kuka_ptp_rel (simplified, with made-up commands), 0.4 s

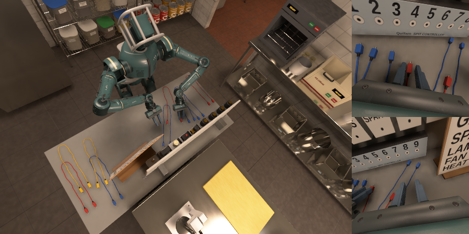R joints 111 41 -118 131 43 -73 103, 478 -138 117, 74 1 -68, 1 -100 -1, 24. L joints 92 34 -113 115 31 -57 89, 523 67 35, 70 -22 -68, -30 -95 1, 24. Torso joints 357. Base. Camera 775 -494 1267, -21 38 -90, 61 77 19

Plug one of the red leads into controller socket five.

L: PTP_REL {A1 -2.37, A2 -0.78, A3 -0.18, A4 -2.07, A5 -2.23, A6 0.88, A7 0.47}
